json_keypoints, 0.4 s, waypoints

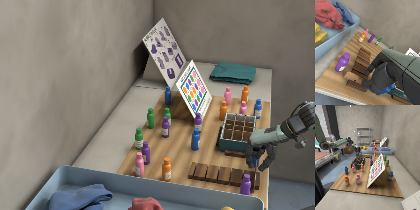R 558 24 84, 7 -6 -100, 68 -73 9, 5, tips 19 39 148, 21 73 150, 8 52 90, -13 48 79. Base. Camera 1314 937 908, -35 -82 -46, -92 39 0
{"arm": {"points": [550.2, 31.3, 203.8, 549.9, 33.0, 83.2, 566.8, 15.0, 85.5], "thumb": [19.1, 39.0, 148.4], "index": [21.1, 73.3, 150.4], "middle": [8.1, 52.4, 89.8], "ring": [-13.2, 48.5, 79.2]}, "base": [0.0, 0.0, 0.000]}

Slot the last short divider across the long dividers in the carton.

{"arm": {"points": [549.9, 30.4, 184.0, 551.5, 30.5, 63.6, 565.2, 16.0, 65.5], "thumb": [19.1, 43.0, 148.4], "index": [21.1, 67.3, 150.4], "middle": [7.7, 52.5, 89.6], "ring": [-13.2, 48.6, 78.7]}}
